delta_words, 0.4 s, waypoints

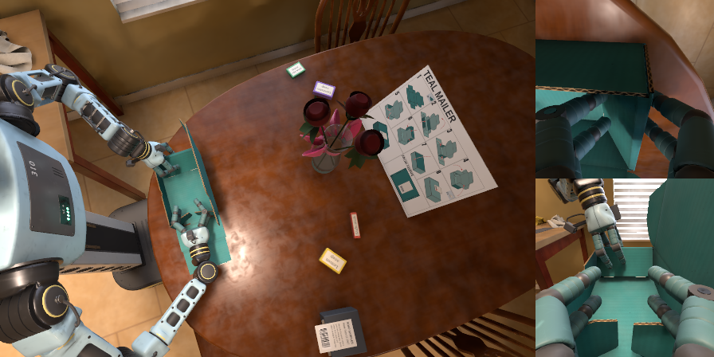R -249 982 172, -33 11 94, 94 -1 33, 49, tips 19 -33 131, 19 33 131, -19 35 131, -19 -35 131. L -333 1027 341, 33 94 3, -33 9 94, 35, tips 18 26 130, 19 -25 130, -19 -24 130, -19 25 130. Base. Camera 1825, 1 96 27, 100 -1 0

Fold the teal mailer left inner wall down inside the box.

R right 1 down 6 near 2 tipaway 0 open 1t500500500i500500501m500502500r500498500 L right 1 down 10 near 3 tipaway 5 open 5t500500500i500496500m500494501r500501501 B500500500
